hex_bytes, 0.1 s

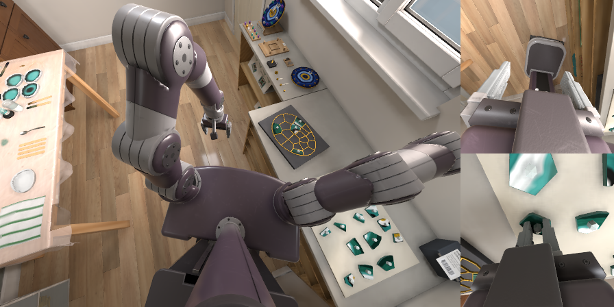R 586 795 164, -1 100 -1, 29 0 -96, 21. L -60 624 345, 0 100 0, 99 0 -17, 94. Base. Camera 1588, 0 93 36, 100 0 0

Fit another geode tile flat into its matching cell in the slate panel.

800800800800800800FFF800800800800800800000800800800
